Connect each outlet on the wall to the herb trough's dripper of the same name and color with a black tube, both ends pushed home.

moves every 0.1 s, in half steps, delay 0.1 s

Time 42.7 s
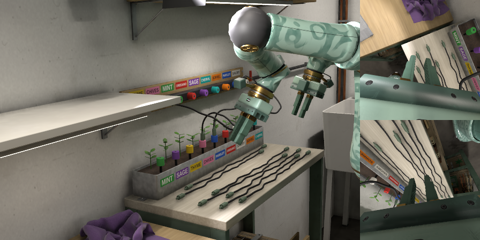C511 R598583649466594496561519423020e675534694 L531581554450585486465495593021e534504500

R520578553521492476500 L486578498507476501500
R503566554521492476500 L475568507507476501500
R489556554523494478500 L465562515507476501500
R473550557523492478500 L456554525507476501500
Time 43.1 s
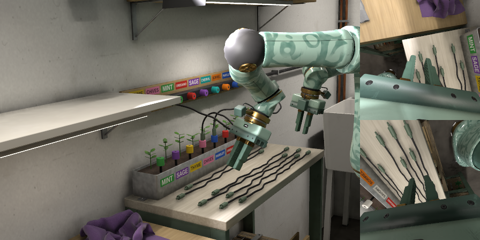C511 R602600660482598509569519430020e673536693 L528598553452586480449491585021e532515504

R459542557521492476500 L445544534507476501500
R445534561521492476500 L434536543507476501500
R432528560523494478500 L425530551508476500500
R425522562522492479500e396484466 L421526555508476500500
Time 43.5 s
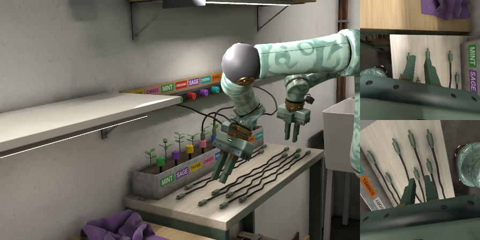C511 R595610672498597523576517437020e658537691 L517608559456586476434487574021e531523512

R422518559522492479500e394484456 L419524557507476501500
R420516562522492479500e391486442 L419522557507476501500
R424516558520492481500e399500433 L425520553507478501500
R450508538514494488500 L452512535506486503500
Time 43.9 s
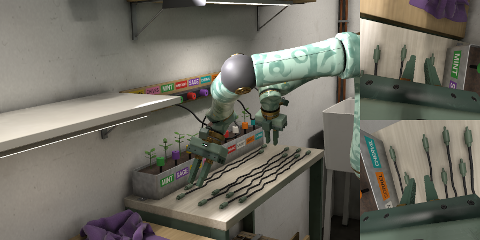C511 R579615684512592538581512443020e637535682 L500614570460587472422484561021e532530524

L481504515
R500498500501500501500
hold
hold
